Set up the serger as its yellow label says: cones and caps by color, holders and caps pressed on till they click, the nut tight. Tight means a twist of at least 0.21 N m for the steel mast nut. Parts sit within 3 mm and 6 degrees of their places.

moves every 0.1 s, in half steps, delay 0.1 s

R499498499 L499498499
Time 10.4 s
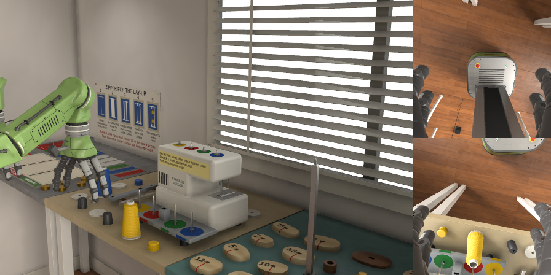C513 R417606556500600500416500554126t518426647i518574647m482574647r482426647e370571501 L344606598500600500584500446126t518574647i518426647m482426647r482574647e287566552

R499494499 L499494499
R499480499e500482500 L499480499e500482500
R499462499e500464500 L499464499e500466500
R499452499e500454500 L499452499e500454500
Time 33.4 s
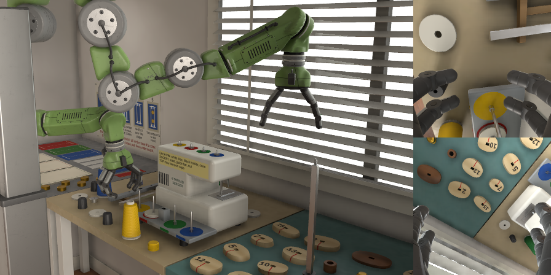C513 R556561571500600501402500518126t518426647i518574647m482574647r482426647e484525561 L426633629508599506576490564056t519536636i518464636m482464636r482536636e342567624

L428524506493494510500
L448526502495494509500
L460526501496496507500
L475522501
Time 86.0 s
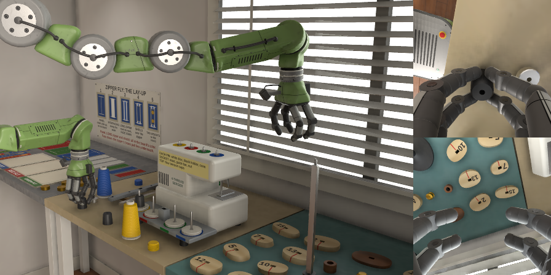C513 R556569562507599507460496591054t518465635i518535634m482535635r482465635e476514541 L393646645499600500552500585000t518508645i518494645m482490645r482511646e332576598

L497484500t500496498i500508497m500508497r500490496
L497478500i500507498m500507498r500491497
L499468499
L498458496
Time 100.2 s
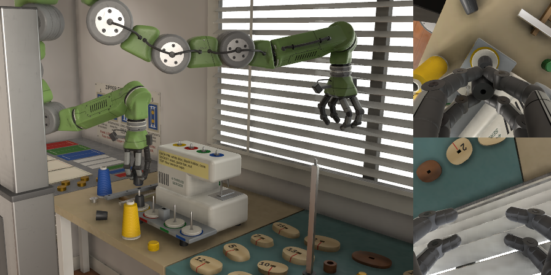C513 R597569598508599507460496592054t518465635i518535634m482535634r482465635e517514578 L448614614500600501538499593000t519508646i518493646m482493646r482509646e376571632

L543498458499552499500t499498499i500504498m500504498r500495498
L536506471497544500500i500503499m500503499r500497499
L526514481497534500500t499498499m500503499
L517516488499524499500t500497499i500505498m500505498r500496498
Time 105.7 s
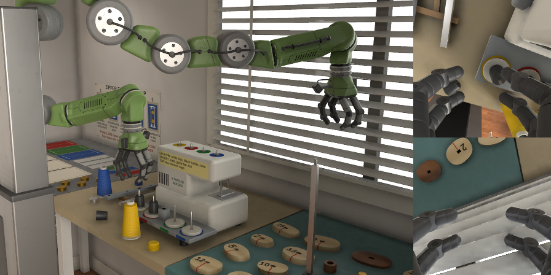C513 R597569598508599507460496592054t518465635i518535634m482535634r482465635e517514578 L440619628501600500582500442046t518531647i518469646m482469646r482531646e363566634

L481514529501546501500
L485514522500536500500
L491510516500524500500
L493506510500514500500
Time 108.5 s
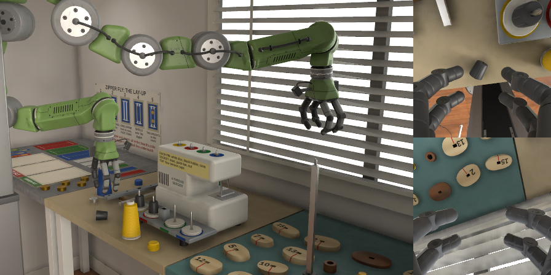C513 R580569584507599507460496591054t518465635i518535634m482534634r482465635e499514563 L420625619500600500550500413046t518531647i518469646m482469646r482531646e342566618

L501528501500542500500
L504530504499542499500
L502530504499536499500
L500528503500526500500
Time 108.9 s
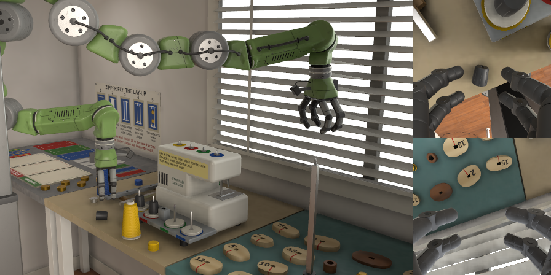C513 R580569583507599507460496591054t518465635i518535634m482534634r482465635e499514563 L420631619499600500522500402046t518531647i518469646m482469646r482531646e343567618

L500520500500518500500
L497514500499510499500
L496508499500504497500
hold
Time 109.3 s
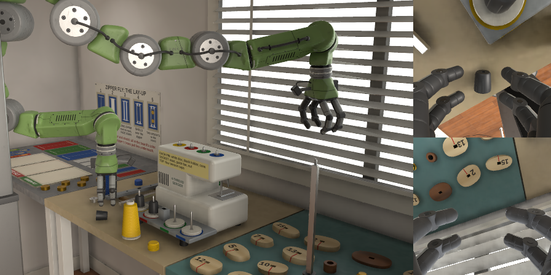C513 R580569583508599507460496591054t518465635i518535634m482534634r482465635e499514563 L421635619500600499513499401046t518531647i518469646m482469646r482531646e343568618

L497498500500500500500
hold
hold
hold
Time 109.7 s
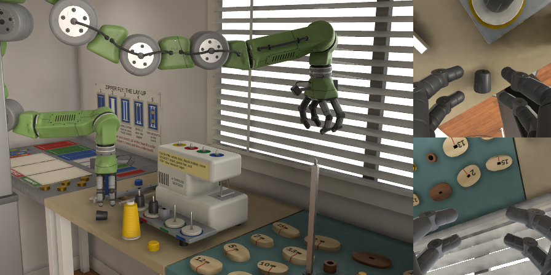C513 R580569583507599507460496591054t518465635i518535634m482534634r482465635e499514563 L421635619500600499513499401046t518531647i518469646m482469646r482531646e343568618

hold
hold
L496500499
hold
hold
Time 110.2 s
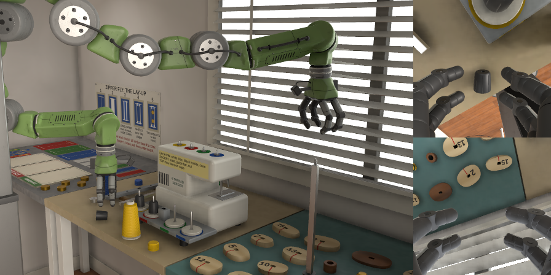C513 R580569583508599507460496591054t518465635i518535634m482534634r482465635e499514563 L420635619500600499513499401046t518531647i518469646m482469646r482531646e343568618

hold
L496508499
L493518496
L491530497501500499500
L494538500
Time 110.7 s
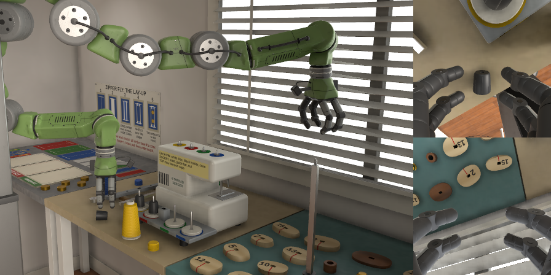C513 R580569583507599507460496591054t518465635i518535634m482534634r482465635e499514563 L420638619500600500513500401046t518531647i518469646m482469646r482531646e343568618

L497536500
L499530499
L497522500500500500500
L497512500
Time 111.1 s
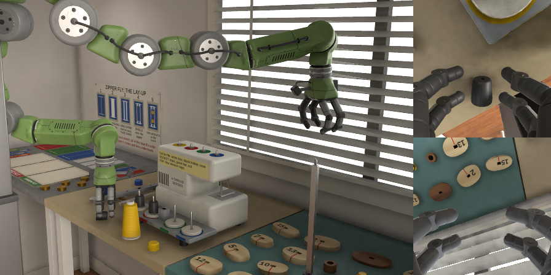C513 R580569583508599507460496591054t518465635i518535634m482534634r482465635e499514563 L420645619500600500513500401046t518531647i518469646m482469646r482531646e343570618

L497506500
hold
hold
Lt500497500i500502500m500502500r500498500
L496500502t500492500i500508500m500508500r500492500
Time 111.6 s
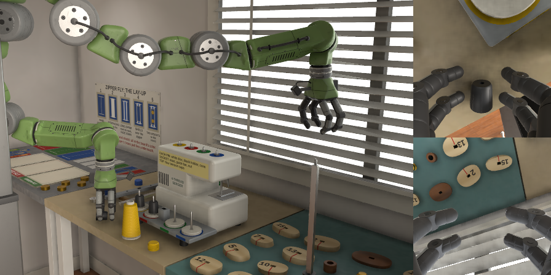C513 R580569583508599507460496591054t518465635i518535634m482534634r482465635e499514563 L420647619500600500513500401045t518531647i518469646m482469646r482531646e343570618

Lt500488500i500511500m500511500r500489500
Lt500488500i500511500m500511500r500489500
L497500500t500488500i500511500m500511500r500489500
Lt500495500i500510500m500507500r500496500
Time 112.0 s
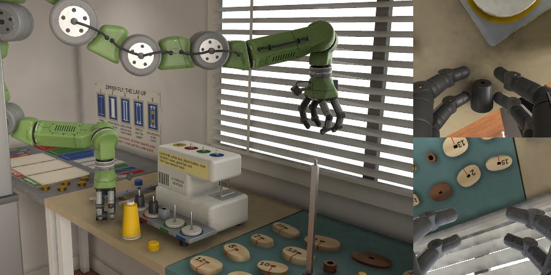C513 R580569583507599507460496591054t518465635i518535634m482534634r482465635e499514563 L419647619500600500513500401022t518518647i518480646m482478647r482522647e343570618

Lt500496500i500504500m500499500r500501500
Lt500499500m500502499r500497499
Lt500496498i500503498m500508497r500491497
Lt500492497i500511496m500516495r500484495
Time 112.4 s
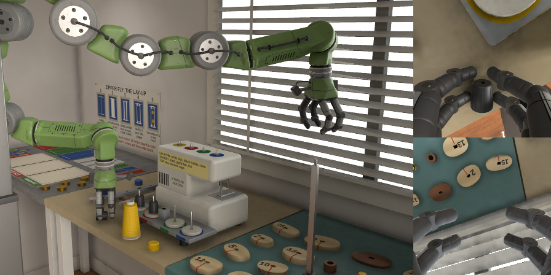C513 R580569583507599507460496591054t518465635i518535634m482534634r482465635e499514563 L419647619500600500513500401010t518512646i518486646m482479647r482521647e343570618

L497496500t500488494i500517492m500522491r500477491
L497492500t500490495m500522491
L499484499
L497478500500500497500t500500501i500500501m500513496r500487496
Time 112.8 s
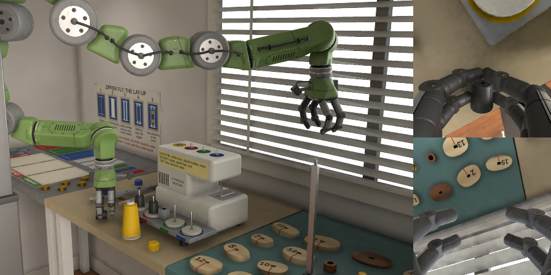C513 R580569583507599507460496591054t518465635i518535634m482534634r482465635e499514563 L419645619500600500513500401000t518506643i518494642m482480646r482520647e343570618

L496476502502500486500t500505502i500494503m500506499r500493498
L493476504506498473500i500494502
L489480506510496457500t500501500i500498500m500510497r500490497
L486484506511496445500t500493497i500508496m500518493r500482494
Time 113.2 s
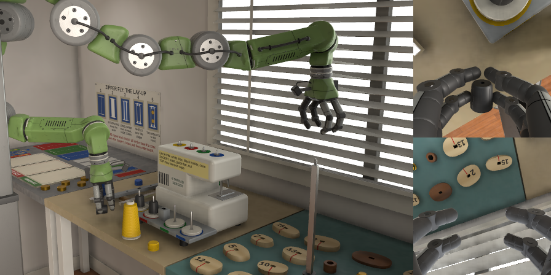C513 R580569583507599507460496591054t518465635i518535634m482534634r482465635e499514563 L419640620519598505514502401004t518510645i518490645m482479647r482520647e330568618

L485488507514494433500t500489495i500514493m500523490r500477491
L485490510515494429500t500492496m500523491
L486492509511496436500t500497499i500506498m500518494r500482494
L489494506509498445500t500505502i500495502m500508498r500492498
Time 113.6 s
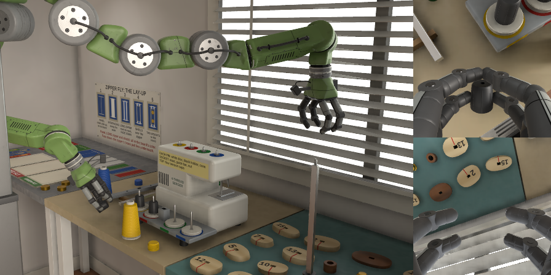C513 R579569583508599507460496591054t518465635i518535634m482534634r482465635e499514563 L417637622561578516520504402000t518506643i518494642m482480646r482520647e308562627

L490498504509498450500i500494503m500507499r500493498
L492502503509498453500m500507498
L493504504507498452500t500498499i500502499m500513496r500487496
L497502503506498453500t500492496i500512494m500521492r500479492
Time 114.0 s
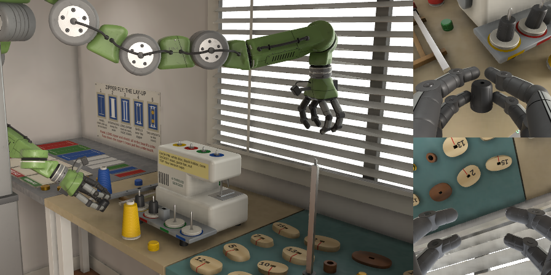C513 R580569583508599507460496591054t518465635i518535634m482534634r482465635e499514563 L416637624583551520522503403004t518510645i518489645m482479647r482520647e310563647

L499500501506498459500t500490495i500514493m500523491r500477491
L499500501505498469500t500493497r500478491
L497502500502498480500t500500501i500499501m500512496r500488496
L497502500501498490500t500505502i500493503m500507498r500494498
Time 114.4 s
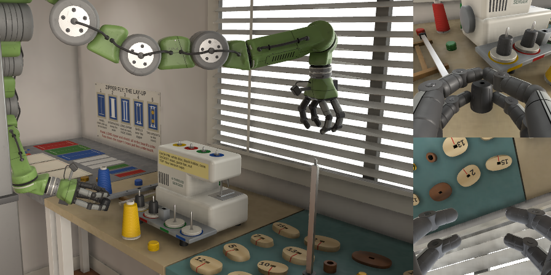C513 R580569584508599507460496591054t518465635i518535634m482534634r482465635e499514563 L417637624593530522523500403000t518506644i518494643m482480647r482520647e327566658

L497500497
Lr500493498
Lt500496498i500506497m500515495r500485495
Lt500490495i500515493m500522491r500478491
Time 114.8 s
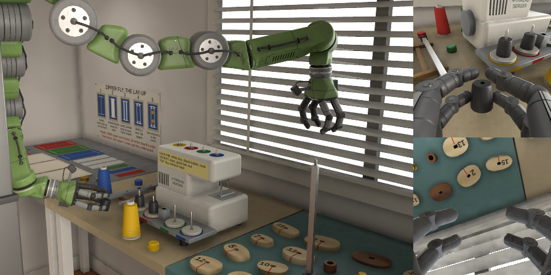C513 R580569583508599507460496591054t518465635i518535634m482534634r482465635e499514563 L417637624593528522523500403005t518510645i518489645m482480647r482521647e329567658

L497502500t500490496r500477491
L497510500501500499500t500495498i500508497m500520492r500480492
L497516500t500502502i500497502m500510497r500490497
L497520497t500505502i500493503m500506498r500493498
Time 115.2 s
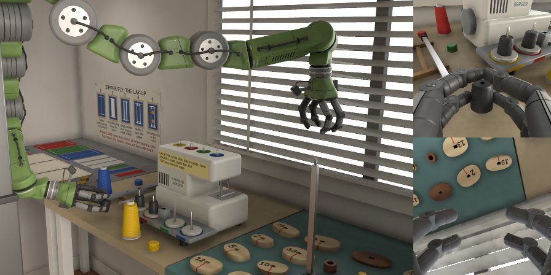C513 R580569584508599507460496591054t518465635i518535634m482534634r482465635e499514563 L417639624593528522523500403000t518507644i518494643m482480647r482520647e329568657

L496520499i500494502
L496514499t500499499i500501499m500512496r500487496
L499508499t500492497i500511495m500520493r500480493
Lt500490495i500514493m500523491r500477491
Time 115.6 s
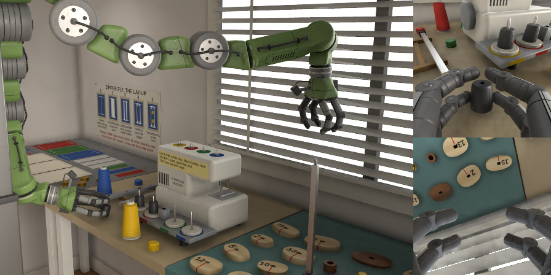C513 R580569583508599507460496591054t518465635i518535634m482534634r482465635e499514563 L417642624593528522523500403000t518507644i518492643m482480647r482520647e330569655

L496500499i500511495r500478491
Lt500499499i500502499m500515495r500485495
Lt500505502i500493503m500507498r500494498
Lt500505502
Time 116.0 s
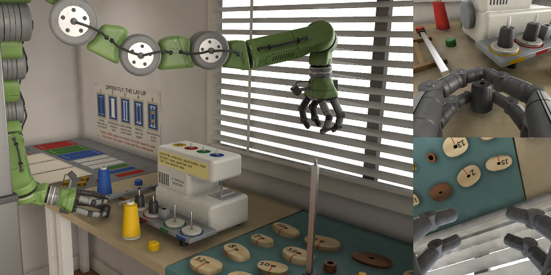C513 R580569583508599507460496591054t518465635i518535634m482534634r482465635e499514563 L417642624593528522523500403000t518507644i518493643m482480647r482520647e331569655

Lt500503502i500495502m500508498r500492498
Lt500496499i500506498m500515495r500484495
Lt500490495i500515493m500523491r500477491
Lt500490495
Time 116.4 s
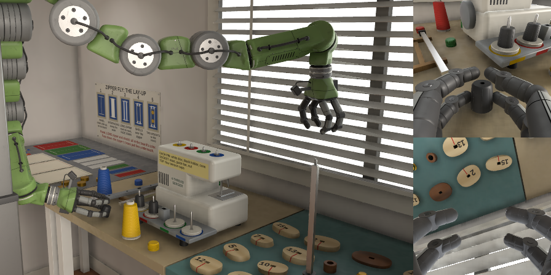C513 R580569583508599507460496591054t518465635i518535634m482534634r482465635e499514563 L417642624593528522523500403000t518507644i518493643m482480647r482520647e331569655

Lt500493497i500510495m500522491
Lt500501501i500498501m500512496r500488496
Lt500505502i500493503m500507498r500493498
hold
Lt500501500i500499500m500511497r500489497
Lt500494497i500509496m500518493r500481493
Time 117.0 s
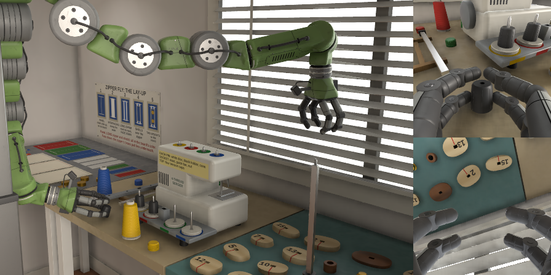C513 R580569583508599507460496591054t518465635i518535634m482534634r482465635e499514563 L417642624593528522523500403005t518510645i518489645m482480647r482521647e331569655

Lt500490495i500514493m500523491r500477491
hold
Lt500498499i500504498m500517494r500483494
Lt500505502i500493503m500507498r500493498
hold
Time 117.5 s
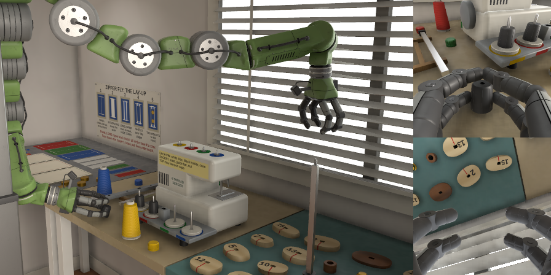C513 R580569583508599507460496591054t518465635i518535634m482534634r482465635e499514563 L417642624593528522523500403000t518506643i518494642m482480647r482520647e331569655

Lm500507498r500493498
Lt500496499i500505498m500515495r500485495
Lt500490496i500514494m500522492r500478492
Lt500490496i500515493m500523491r500477491
